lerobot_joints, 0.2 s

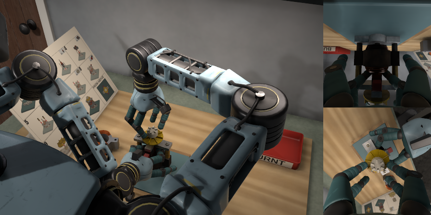R joints 99 27 -95 95 98 -88 -79, 466 -66 189, 0 0 -100, -84 55 0, 40, tips 18 -28 131, 19 28 131, -19 27 131, -19 -27 131. L joints 97 -14 -128 106 -149 91 -134, 442 -80 100, 89 -6 -45, 6 100 0, 112, tips 19 64 132, 19 -71 129, -19 -17 131, -19 17 131. Torso joints 753. Base. Camera -116 -324 780, 72 27 -64, 34 -94 -1
{"right_j1.pos": 98.5, "right_j2.pos": 27.2, "right_j3.pos": -95.2, "right_j4.pos": 95.4, "right_j5.pos": 97.5, "right_j6.pos": -88.0, "right_j7.pos": -79.1, "right_grip.pos": 36, "right_thumb_x.pos": 18.5, "right_thumb_y.pos": -27.7, "right_thumb_z.pos": 130.9, "right_index_x.pos": 18.6, "right_index_y.pos": 28.2, "right_index_z.pos": 130.8, "right_middle_x.pos": -18.6, "right_middle_y.pos": 26.5, "right_middle_z.pos": 130.7, "right_ring_x.pos": -18.6, "right_ring_y.pos": -26.5, "right_ring_z.pos": 130.7, "left_j1.pos": 96.8, "left_j2.pos": -13.8, "left_j3.pos": -128.0, "left_j4.pos": 105.8, "left_j5.pos": -148.6, "left_j6.pos": 90.6, "left_j7.pos": -133.6, "left_grip.pos": 100, "left_thumb_x.pos": 18.6, "left_thumb_y.pos": 64.0, "left_thumb_z.pos": 131.7, "left_index_x.pos": 18.6, "left_index_y.pos": -71.0, "left_index_z.pos": 129.1, "left_middle_x.pos": -18.6, "left_middle_y.pos": -17.2, "left_middle_z.pos": 131.4, "left_ring_x.pos": -18.6, "left_ring_y.pos": 16.7, "left_ring_z.pos": 130.9, "t1.pos": 753.1, "forward.pos": 0.0, "left.pos": 0.0, "turn_left.pos": 0.0}

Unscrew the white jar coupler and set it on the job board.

{"right_j1.pos": 99.0, "right_j2.pos": 28.2, "right_j3.pos": -96.2, "right_j4.pos": 94.5, "right_j5.pos": 97.9, "right_j6.pos": -87.3, "right_j7.pos": -43.7, "right_grip.pos": 36, "right_thumb_x.pos": 18.2, "right_thumb_y.pos": -27.6, "right_thumb_z.pos": 130.9, "right_index_x.pos": 18.6, "right_index_y.pos": 28.4, "right_index_z.pos": 130.5, "right_middle_x.pos": -18.6, "right_middle_y.pos": 27.2, "right_middle_z.pos": 130.7, "right_ring_x.pos": -18.6, "right_ring_y.pos": -26.9, "right_ring_z.pos": 130.9, "left_j1.pos": 96.3, "left_j2.pos": -13.9, "left_j3.pos": -128.4, "left_j4.pos": 105.2, "left_j5.pos": -148.5, "left_j6.pos": 89.9, "left_j7.pos": -133.6, "left_grip.pos": 100, "left_thumb_x.pos": 18.9, "left_thumb_y.pos": 64.0, "left_thumb_z.pos": 131.3, "left_index_x.pos": 18.6, "left_index_y.pos": -71.1, "left_index_z.pos": 129.0, "left_middle_x.pos": -18.6, "left_middle_y.pos": 0.1, "left_middle_z.pos": 124.7, "left_ring_x.pos": -18.6, "left_ring_y.pos": -0.3, "left_ring_z.pos": 124.6, "t1.pos": 754.0, "forward.pos": -0.2, "left.pos": -0.2, "turn_left.pos": 0.0}
